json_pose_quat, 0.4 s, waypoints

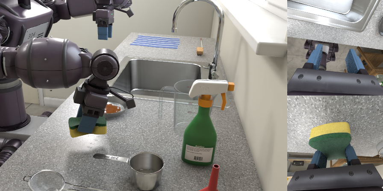R 642 -532 972, -30 -15 -94, 45 -90 0, 44. L 562 -46 1101, 1 -9 -100, 3 -100 9, 60. Camera 888 -1165 1362, -13 90 -41, 99 16 4
{"right": {"position": [0.642, -0.532, 0.972], "rotation": [0.038, 0.959, 0.226, -0.167], "gripper": 0.044}, "left": {"position": [0.562, -0.046, 1.101], "rotation": [0.045, 0.999, 0.017, 0.003], "gripper": 0.060}}

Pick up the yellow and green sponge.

{"right": {"position": [0.645, -0.470, 0.994], "rotation": [0.006, 0.984, 0.052, -0.172], "gripper": 0.042}, "left": {"position": [0.581, -0.137, 1.072], "rotation": [0.139, 0.989, 0.053, 0.010], "gripper": 0.025}}
